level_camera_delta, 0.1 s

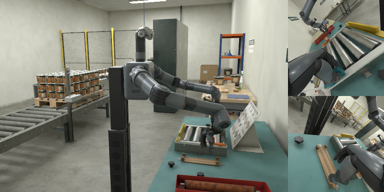R 354 550 1272, 0 100 2, -31 -2 95, 48, tips 17 15 123, 26 79 125, 6 79 125, -13 40 66. L 525 541 1748, 3 100 -1, 30 0 96, 13, tips 17 -31 123, 25 -61 125, 6 -61 124, -14 -43 56. Base. Camera 666, 0 19 98, 100 1 0

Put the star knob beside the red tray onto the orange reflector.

R477520453499479500501t500500500i500500500m500500500r500500500 L500500500500500500487t502483495i499509497m500508496r500501500 B500500500
